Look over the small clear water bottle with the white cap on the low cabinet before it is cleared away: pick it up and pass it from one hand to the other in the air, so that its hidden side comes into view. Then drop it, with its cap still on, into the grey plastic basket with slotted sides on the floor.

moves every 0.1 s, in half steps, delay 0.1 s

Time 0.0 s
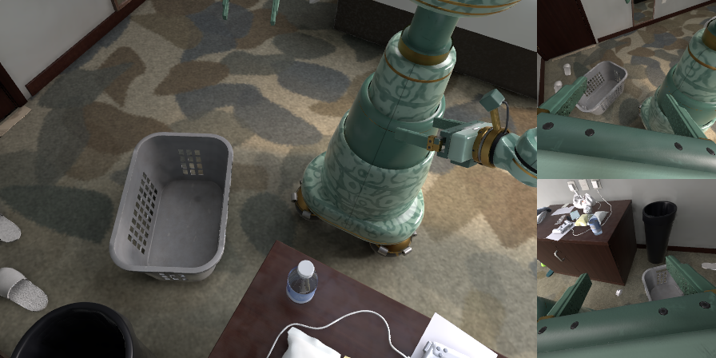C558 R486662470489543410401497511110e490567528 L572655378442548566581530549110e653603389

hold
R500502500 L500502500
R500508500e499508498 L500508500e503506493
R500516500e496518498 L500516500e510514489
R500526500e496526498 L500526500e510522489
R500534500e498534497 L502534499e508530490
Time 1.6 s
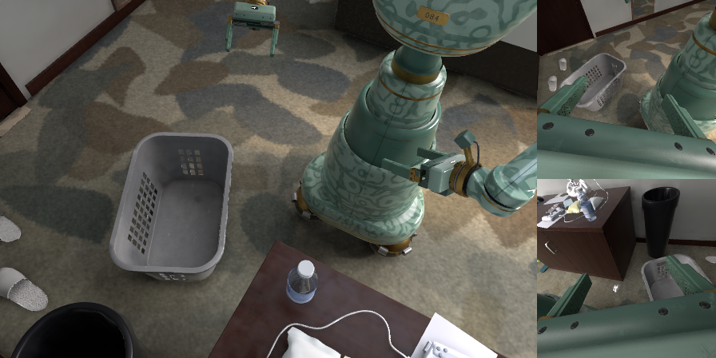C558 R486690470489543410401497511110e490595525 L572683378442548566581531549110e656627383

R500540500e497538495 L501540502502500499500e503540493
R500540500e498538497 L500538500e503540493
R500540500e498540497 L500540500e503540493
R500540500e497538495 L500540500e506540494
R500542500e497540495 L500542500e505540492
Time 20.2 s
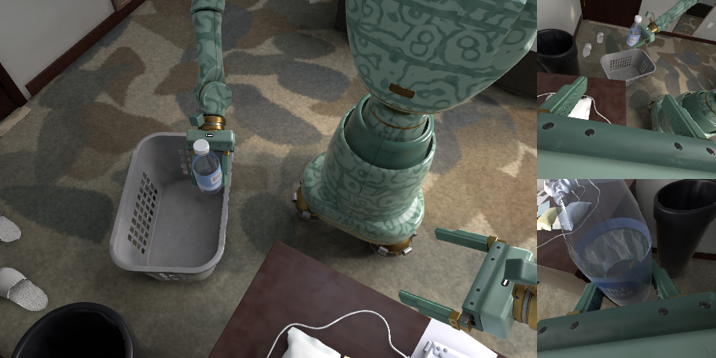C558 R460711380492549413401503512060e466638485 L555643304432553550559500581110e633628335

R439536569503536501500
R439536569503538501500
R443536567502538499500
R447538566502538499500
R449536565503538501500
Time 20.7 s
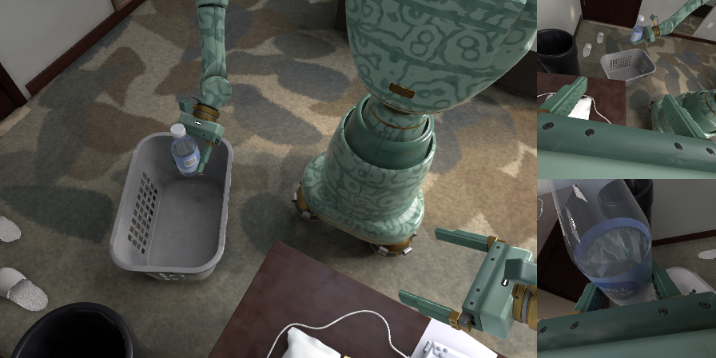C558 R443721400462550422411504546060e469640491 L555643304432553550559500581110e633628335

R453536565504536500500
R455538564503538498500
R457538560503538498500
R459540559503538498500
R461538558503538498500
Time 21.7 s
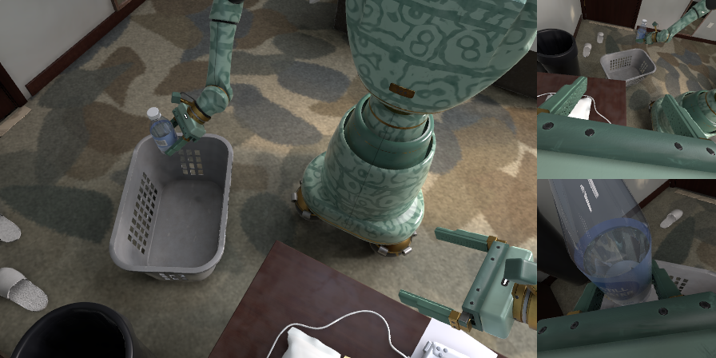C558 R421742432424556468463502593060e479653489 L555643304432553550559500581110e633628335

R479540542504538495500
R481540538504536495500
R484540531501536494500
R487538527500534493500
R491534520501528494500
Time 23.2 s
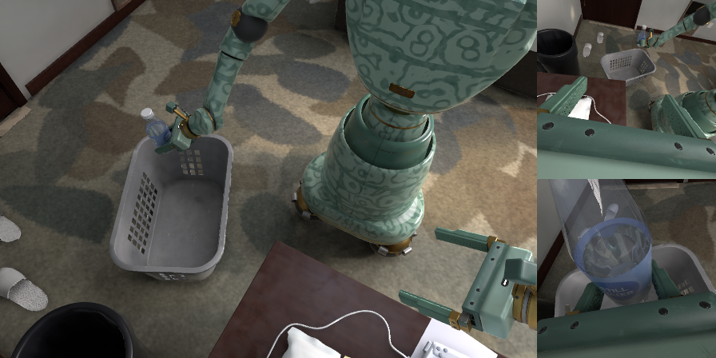C558 R414758446422562508511500599060e487665470 L555643304432553550559500581110e633628335

hold
hold
hold
R500502500e499504503 L501504502
R501512502e499514503 L501516502e506512494
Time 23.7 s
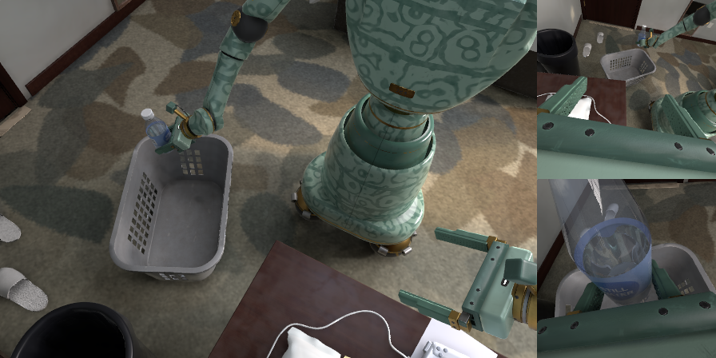C558 R414758446422562508511500599060e487665470 L555643304432553550559500581110e633628335

R501524502e499524506 L500526500502500499500e511522491
R501532502e497534507 L501532497e513532487
R501540502502500499500e496540505 L502540499e516542488
R500546500e500544496 L500548500e516548488
R500550500e502548492 L500552500e514548489
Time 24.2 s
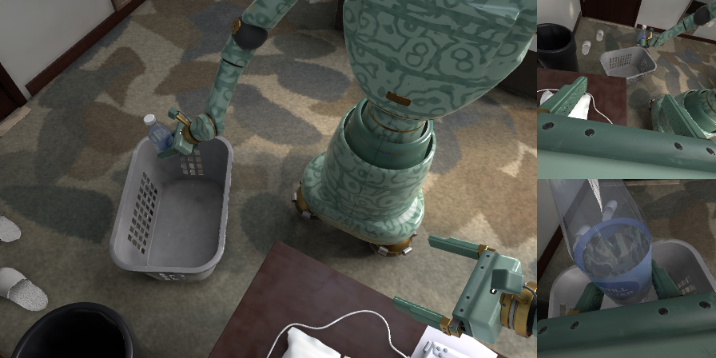C558 R414766446423563509511500599060e487672471 L555651304432553551559499581110e636636333

R501544502e498544501 L500544500e513546487
R501542502e496542505 L503542501e513546487
R501540502e494542506 L501540502e513546487
R501538502e494540506 L501540502502500499500e511544488
R501536502e494538506 L501538502e511542488
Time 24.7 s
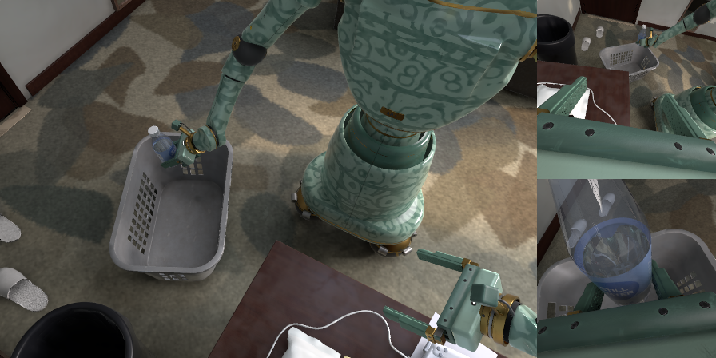C558 R415781447423563509511499599060e486687470 L555666303432553550559499581110e640652328

R500534500e494538506 L503536501e511542488
R500538500e495538503 L502538499e511542488
R500538500e495540503 L500538500e511542488
R500538500e495538503 L500538500e511542488
R501538502e495538503 L501538502e511542488
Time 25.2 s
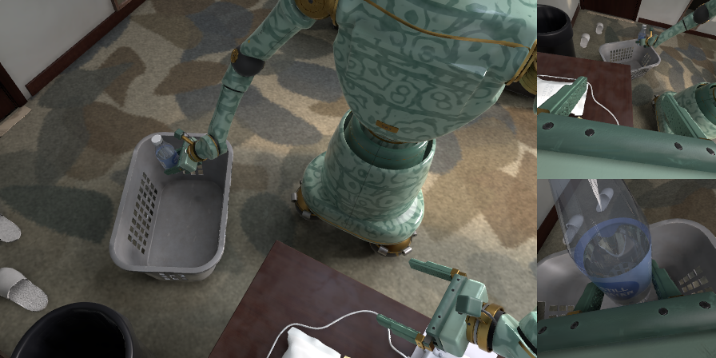C558 R414791447423563509511499599060e485698471 L555677303432554551559498581110e643664325

R500536500e495538503 L501538502e513542487
R501536502e494538506 L501538502e511542488
R500536500e496538505 L501536502e511540488
R500536500e497538502 L501536502e511538488
R502536499e497538502 L501538502e511540488
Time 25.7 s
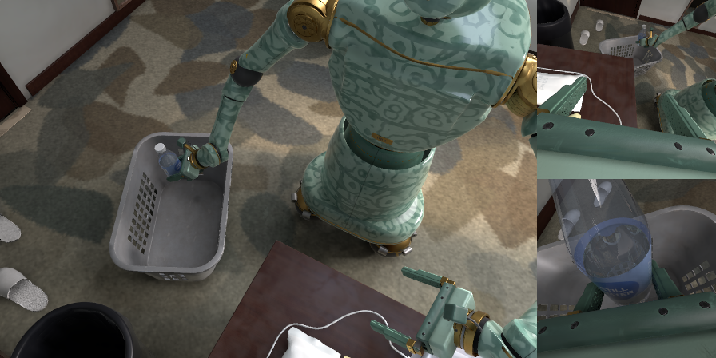C558 R414802447423563509511499599060e483709472 L555688304432554551559498581110e647675321

R500536500e496538500 L501538502e510540486
R500538500e496538500 L503536501e511538488
R500538500e497538499 L503536501e511538488
R500538500e498538501 L501538502e511538488
R499534498e497538502 L501534502e512534485
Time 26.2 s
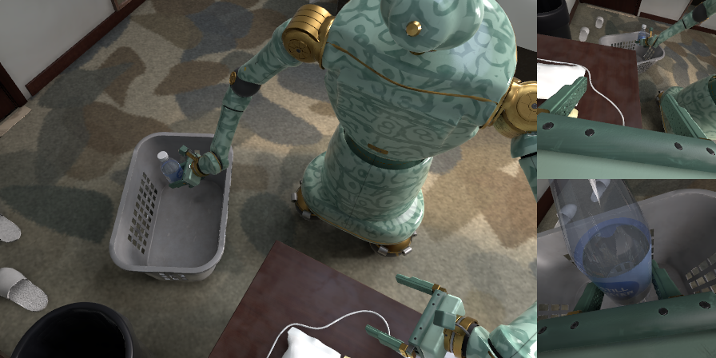C558 R414813447423563509511499599060e482719472 L555699303432554551559498581110e650686318

R499528498e495534508 L501526502e512532485
R499520498498500501500e496526512 L502518503e510526486
R499510498e500516507 L501510502498500501500e509512492
L501502502e505500497
hold
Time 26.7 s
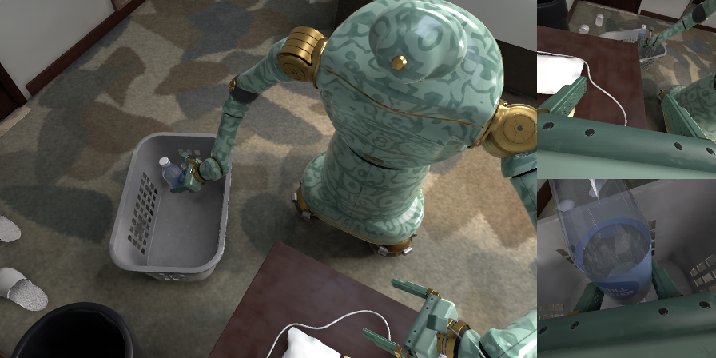C558 R414820446423563508511500599060e482725474 L555704304432554550559499581110e652690315

hold
hold
hold
R500522500499500498500 L501500502
R497546499500500496500
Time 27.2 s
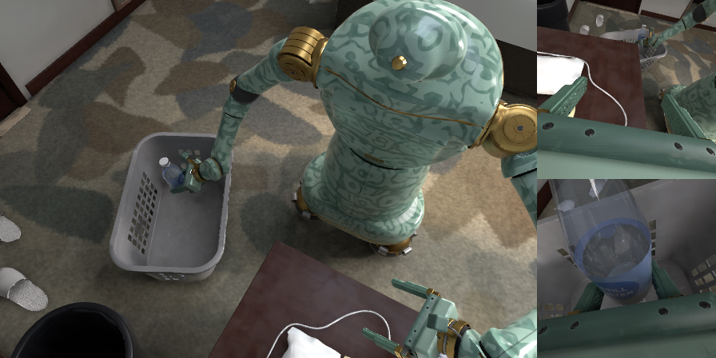C558 R414820446423563508511500599060e482726472 L555704304432554550559499581110e652690315

R498556501498500494500
R500550500498500494540
R504528500500500496540
R507504500501500497540
R506496501500500500518
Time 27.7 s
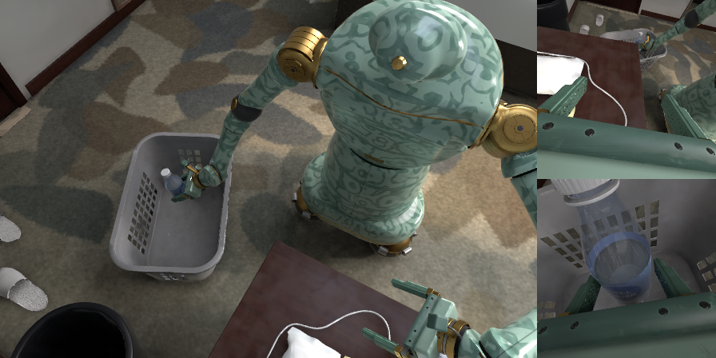C558 R414832446426566508511500599102e483731461 L555704304432554550559499581110e652690315

R504492500
R514474500501500502500
R523450499500500504500
R528428499500500507500
R528412499501500509500
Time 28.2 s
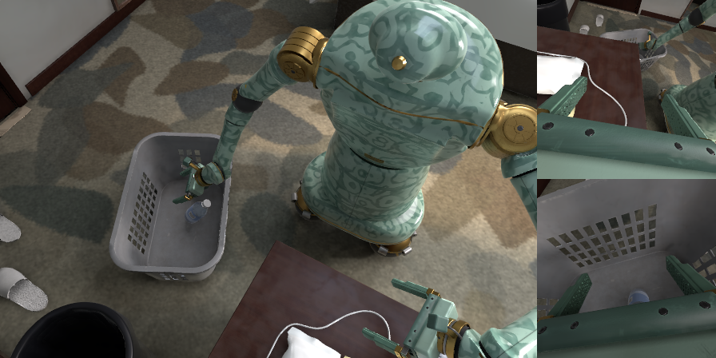C558 R418824445424565508511500599110e484726474 L555704304432554550559499581110e652690315

R522404498501500509500
R516404499501500509500
R507416500500500507500
R503434501502500506500
R500464500
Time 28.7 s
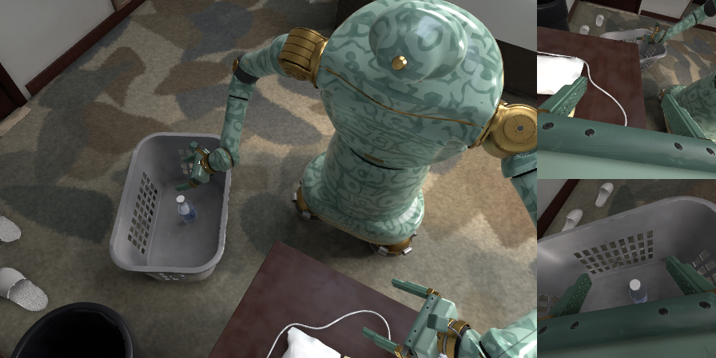C558 R423799445420560508511500599110e483715489 L555704304432554550559499581110e652690315

R498488501
hold
hold
hold
hold
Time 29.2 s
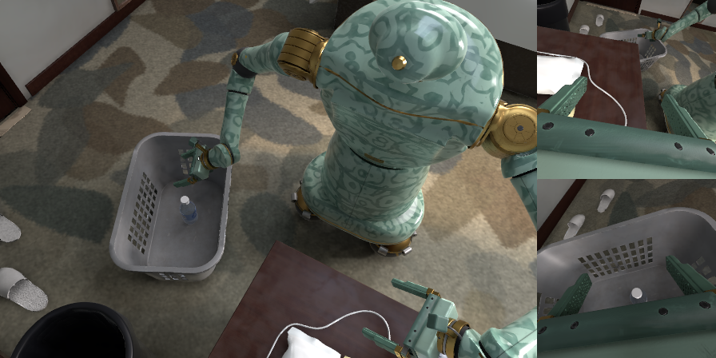C558 R423797445419559509511500599110e483714490 L555704304432554550559499581110e652690315

hold
hold
R501500502
hold
hold
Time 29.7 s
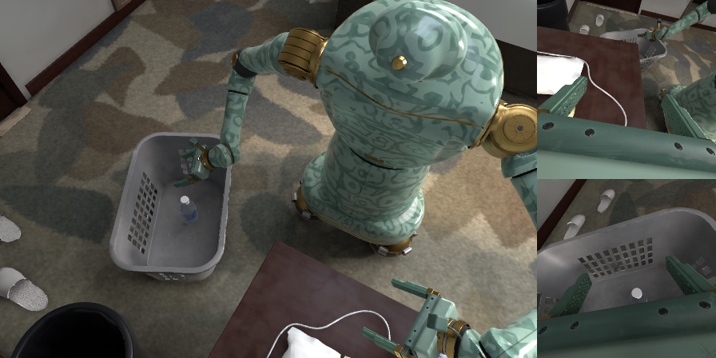C558 R423797445419559509511500599110e483714490 L555704304432554550559499581110e652690315

hold
hold
hold
hold
hold
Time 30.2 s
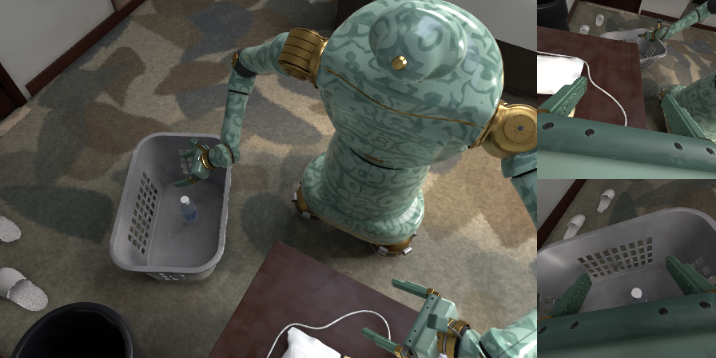C558 R423797445419559509511500599110e483714490 L555704304432554550559499581110e652690315

hold
hold
hold
hold
hold
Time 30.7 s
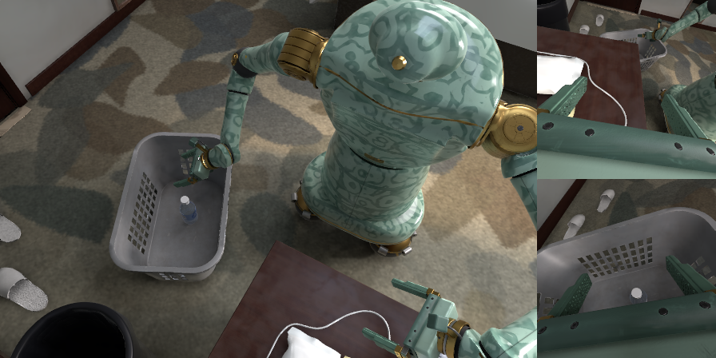C558 R423797445419559509511500599110e483714490 L555704304432554550559499581110e652690315

done
